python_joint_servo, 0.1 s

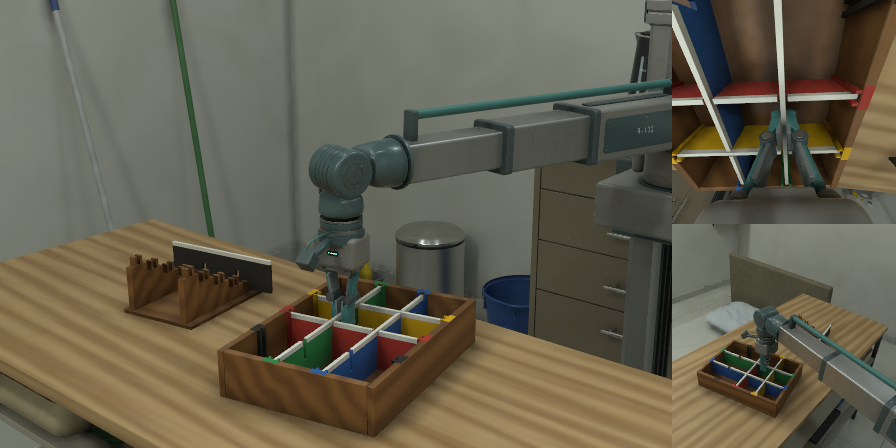R joints 11 92 174 174 0 -92 155, 842 -160 881, 0 0 -100, 23 -97 0, 4. Torso joints 591. Base. Camera 1861 796 1470, -69 -66 -30, -68 73 -2
arm.servo_j([0.199, 1.605, 0.174, 0.174, 0.000, -1.606, 2.712])
arm.gripper.move(0.004)
torso.move(0.591)
base.move(0.000, 0.000, 0.000)

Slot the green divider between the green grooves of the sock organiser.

arm.servo_j([0.199, 1.599, 0.174, 0.174, 0.001, -1.599, 2.712])
arm.gripper.move(0.000)
